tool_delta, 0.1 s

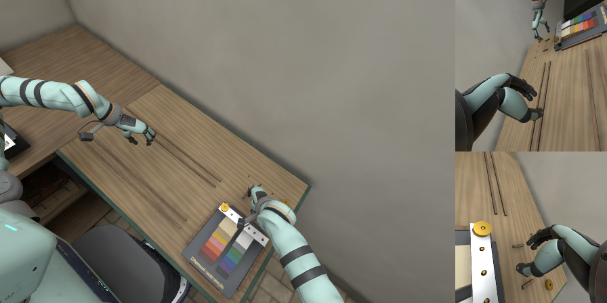R 158 663 207, 0 100 -1, -1 1 100, 40, tips 13 13 104, 20 66 105, 5 66 105. L -211 578 366, 0 100 0, -99 0 -12, 25, tips 13 -21 104, 20 -58 105, 5 -58 105. Base. Camera 1599, 10 85 51, 99 -11 0

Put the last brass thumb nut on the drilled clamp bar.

R451508506499500485499t500500500i500500500m500500500 L500500500500500500501t500500500m500500500 B500500500
